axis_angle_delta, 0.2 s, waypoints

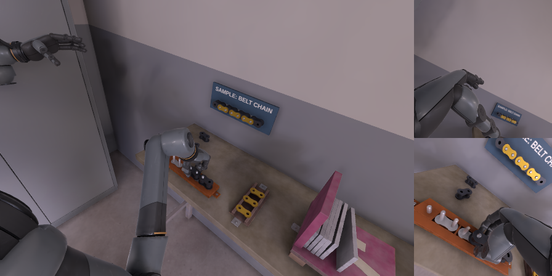R 524 -366 37, -4 4 -100, 85 -52 -6, 32, tips 17 22 123, 26 71 125, 6 71 124, -13 41 61. L 628 126 365, -3 -98 -19, -92 10 -39, 96, tips 17 13 122, 29 -106 123, 6 -107 125, -18 -107 121. Base. Camera 33 -461 568, 80 10 -60, 20 -97 10

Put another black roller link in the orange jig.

right position: 0.0 0.0 0.1; gripper: 3.4; thumb: 0.0 -0.1 0.0; index: 0.0 0.1 0.0; middle: 0.0 0.2 0.0; ring: 0.0 -0.1 0.5
left position: 0.0 0.0 0.0
base: 0.0 0.0 0.0
